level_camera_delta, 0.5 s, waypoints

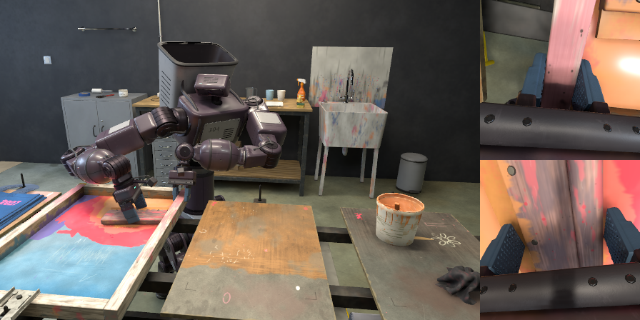R -350 552 1059, 30 95 1, 2 0 -100, 94. L -216 552 1170, -4 91 -41, -100 0 10, 32. Camera 1434, 0 32 95, 100 -1 0

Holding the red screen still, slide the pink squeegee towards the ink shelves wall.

R500503500500500500481 L500499500500499500489
